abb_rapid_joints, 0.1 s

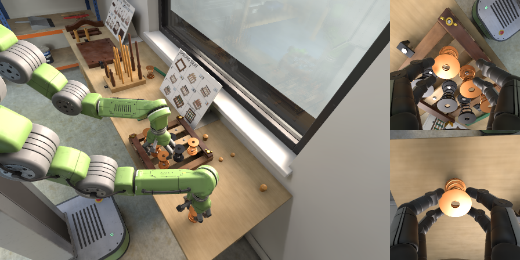R joints 28 15 17 57 145 109 27, 498 -418 72, 0 0 -100, -1 100 0, 34, tips 18 -24 147, 18 25 147, -18 26 147, -18 -25 147. L joints -40 32 1 64 139 120 135, 480 -139 137, 0 0 -100, -71 70 0, 67, tips 18 42 146, 18 -42 146, -18 -42 147, -18 41 146. Torso joints 822. Base. Camera 258 -636 911, 42 51 -75, 84 -54 9
T_ROB_R: MoveAbsJ [27.8,15.2,17.2,57.3,145.1,108.8,26.8], vmax, fine, tool0;
T_ROB_R: g_MoveTo 33.6;
T_ROB_R: Set_thumb [18.1,-24.1,146.9];
T_ROB_R: Set_index [18.4,25.5,147.1];
T_ROB_R: Set_middle [-18.4,25.7,146.8];
T_ROB_R: Set_ring [-18.4,-24.7,146.9];
T_ROB_L: MoveAbsJ [-40.2,32.3,0.9,64.3,138.7,120.3,134.5], vmax, fine, tool0;
T_ROB_L: g_MoveTo 67.5;
T_ROB_L: Set_thumb [18.2,41.8,146.3];
T_ROB_L: Set_index [18.4,-41.7,146.0];
T_ROB_L: Set_middle [-18.4,-41.9,146.6];
T_ROB_L: Set_ring [-18.4,41.3,146.0];
Set_torso [822.4];
Set_base [0.0,0.0,0.0];

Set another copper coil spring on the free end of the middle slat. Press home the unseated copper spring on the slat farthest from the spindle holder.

T_ROB_R: Set_thumb [19.1,-24.9,146.8];
T_ROB_R: Set_index [18.4,25.5,146.1];
T_ROB_R: Set_middle [-18.4,23.7,146.8];
T_ROB_R: Set_ring [-18.4,-23.7,146.9];
T_ROB_L: MoveAbsJ [-40.1,26.8,2.9,70.0,136.4,124.2,132.1], vmax, fine, tool0;
T_ROB_L: g_MoveTo 68.1;
T_ROB_L: Set_thumb [18.0,42.4,146.2];
T_ROB_L: Set_index [18.4,-42.0,146.1];
T_ROB_L: Set_middle [-18.4,-42.6,146.5];
T_ROB_L: Set_ring [-18.4,41.8,146.0];
Set_base [0.1,0.0,0.0];
